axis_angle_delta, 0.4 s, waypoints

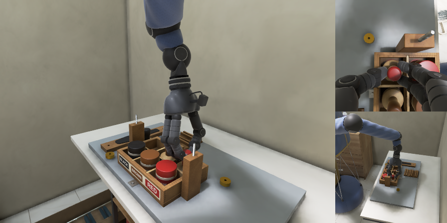R 777 -232 104, -4 -28 -96, -100 0 4, 17, tips 0 -17 176, 15 21 178, -15 23 178. Base. Camera 445 -565 376, 58 75 -31, 80 -60 3

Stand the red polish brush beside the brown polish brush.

position: 0.0 0.0 -0.1; rotation: -0.03 -0.97 0.22 0.3; gripper: 2.7; thumb: 0.0 -0.6 0.0; index: 0.0 0.6 0.0; middle: 0.0 0.5 0.0
base: -0.1 0.0 0.0
